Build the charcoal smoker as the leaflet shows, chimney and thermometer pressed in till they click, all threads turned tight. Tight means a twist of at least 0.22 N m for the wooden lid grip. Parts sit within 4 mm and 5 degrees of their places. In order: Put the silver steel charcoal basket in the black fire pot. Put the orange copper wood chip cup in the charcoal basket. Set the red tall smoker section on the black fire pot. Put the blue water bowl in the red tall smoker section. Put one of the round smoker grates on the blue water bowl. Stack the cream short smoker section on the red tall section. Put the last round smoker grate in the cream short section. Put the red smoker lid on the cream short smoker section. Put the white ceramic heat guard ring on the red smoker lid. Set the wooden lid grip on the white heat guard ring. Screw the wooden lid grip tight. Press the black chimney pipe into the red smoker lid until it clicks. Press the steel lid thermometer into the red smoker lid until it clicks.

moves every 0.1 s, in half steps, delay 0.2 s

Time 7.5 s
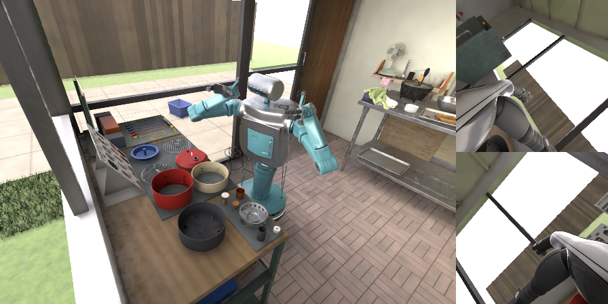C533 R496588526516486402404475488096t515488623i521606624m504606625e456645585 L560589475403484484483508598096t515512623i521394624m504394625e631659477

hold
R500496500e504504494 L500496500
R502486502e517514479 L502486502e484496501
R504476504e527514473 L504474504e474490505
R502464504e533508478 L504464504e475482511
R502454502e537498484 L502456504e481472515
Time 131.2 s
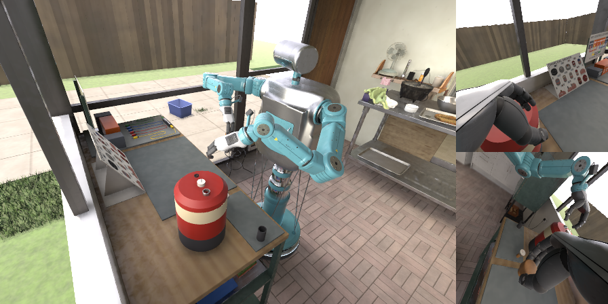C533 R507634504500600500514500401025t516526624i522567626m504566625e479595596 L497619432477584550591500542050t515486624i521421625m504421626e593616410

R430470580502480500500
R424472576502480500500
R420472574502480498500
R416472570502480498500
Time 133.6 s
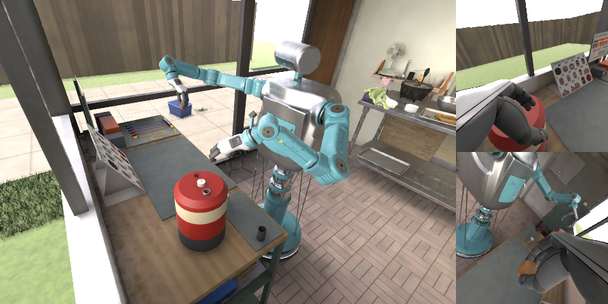C533 R443616546500600499566499424025t516526624i522566625m504565625e480590592 L500618427476584549590500544050t515486624i521421625m504421626e597616404

B523552537
B524556540
B525560543
B526561543
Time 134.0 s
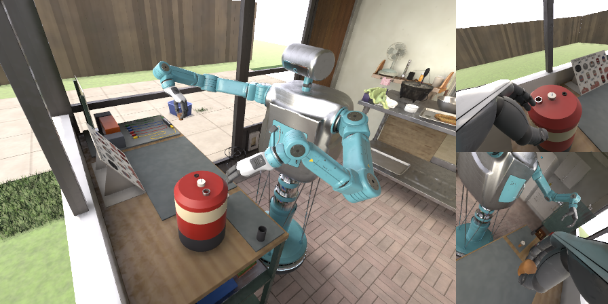C533 R447616506501600500573499432025t516526624i522567625m504566625e480590559 L517618394471584546585500553050t515486624i521421625m504421626e615616383

Rt502522493i498484495m500493497 B526560543
B526559542
B524556540
B522550536
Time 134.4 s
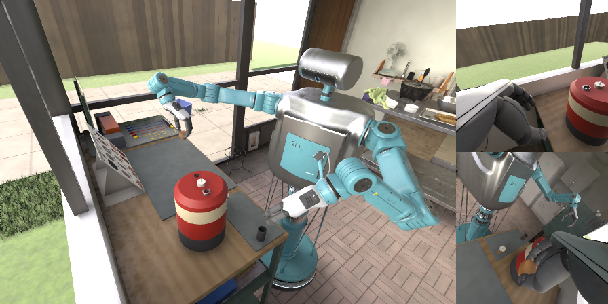C533 R459616458501600500582500442025t516526624i522567625m504565625e484590515 L543619356465584542577500564050t515486624i521421625m504421626e641616359

B520544532
B517537526
B513529521
B509521515
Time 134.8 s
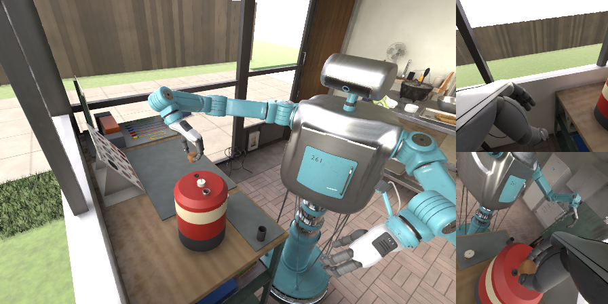C533 R475616418500600500588500452025t516526624i521567625m504565625e493590478 L570619326460584538569500572050t515486624i521421625m504421626e666616340

B505511508
hold
hold
hold
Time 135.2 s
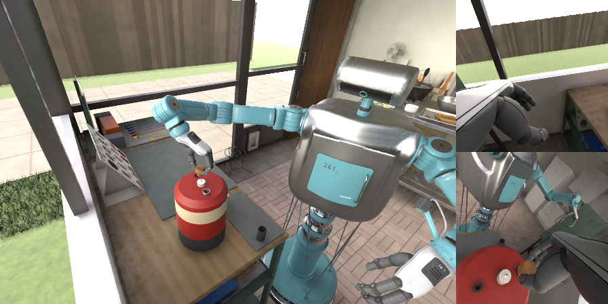C533 R483616402500600500590500456025t516526624i521567625m504565625e498590462 L582619314458584536566500575050t515486624i521421625m504421626e678616334

hold
Rt501523493i499483495
hold
hold
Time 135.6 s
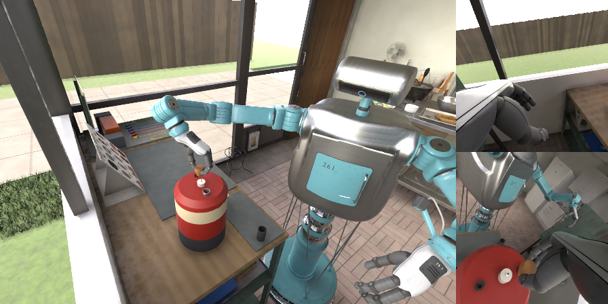C533 R482616403500600500590500456025t516526624i521567625m504565625e497590463 L581619315459584536566500575050t515486624i521421625m504421626e677616334

hold
Rt501522494i499484495m501494498
hold
hold
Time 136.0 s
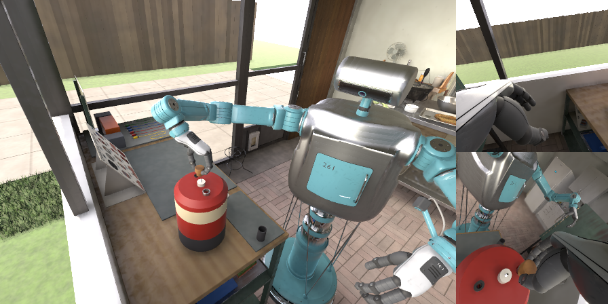C533 R482616403500600500590500456025t516526624i521567626m504565625e497590463 L581618315459584536566500575050t515486624i521421625m504421626e678616334

Rt502520494i500485495
R502506504
R503520516t502519494
R503530524i498486496m500494498
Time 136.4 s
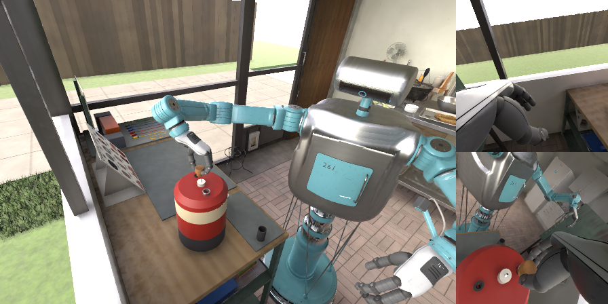C533 R482616403500600500590500456025t515526624i521566625m504566625e498590463 L581618315459584536566500575050t515486624i521421625m504421626e678616334

R501530520t502521494
R501524512t502523493i499485495
R502522506i499484495
R500520502
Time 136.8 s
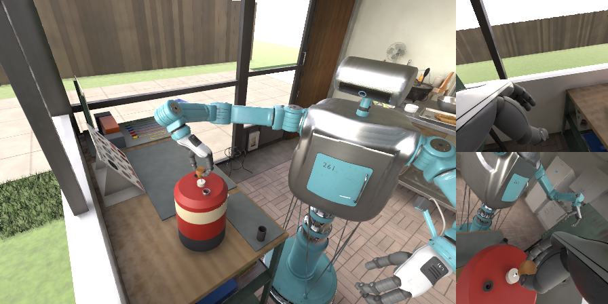C533 R482621406500600500590500456025t515525624i521566625m504565625e497593468 L581618315459584536566500575050t515486624i521421625m504421626e678616334

R500520500
R500516500
hold
Rt503524493i499484495m501493498
